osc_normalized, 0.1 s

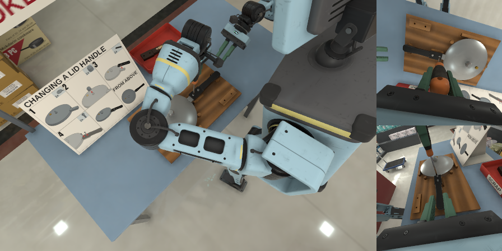R 380 -101 127, 13 83 -54, 99 -16 0, 20. L 401 73 196, 0 1 -100, 17 99 1, 33. Base. Camera 147 487 952, 20 -29 -94, -83 -56 0

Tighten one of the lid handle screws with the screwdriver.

[0.000, 0.000, 0.000, 0.000, 0.000, 0.000, 0.64, 0.001, -0.003, 0.000, 0.011, -0.009, 0.356, 0.99, 0.000, 0.000, 0.000]
